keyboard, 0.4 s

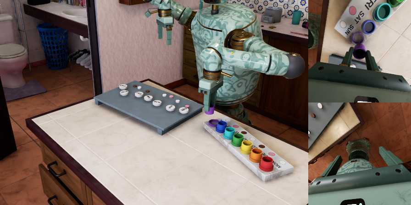R 49 477 1692, 0 100 0, -34 0 94, 110. L 210 596 1167, 0 100 0, -60 0 -80, 35. Base. Camera 701, 0 44 90, 100 1 0

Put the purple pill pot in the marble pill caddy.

L> d19 f2 s2 x2
